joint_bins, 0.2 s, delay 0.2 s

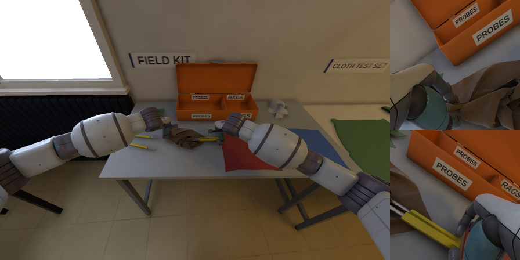R joints 67 41 -60 106 28 -72 55, 737 -136 830, 0 1 -100, 100 4 0, 11, tips 25 36 133, 26 78 136, 8 56 78. L joints 81 46 -75 106 34 -69 64, 747 160 847, -1 0 -100, -100 0 1, 0, tips 22 -52 152, 31 -71 155, 6 -66 152. Torso joints 482. Base. Head 0 45. Camera 196 0 1447, 71 0 -71, 0 -100 0

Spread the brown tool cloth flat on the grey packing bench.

128 129 128 128 128 129 128 0 128 128 128 128 128 128 128 128 128 128 128 128 128 128 128 128 0 128 128 128 128 128 128 128 128 128 128 128 128 128 128 128
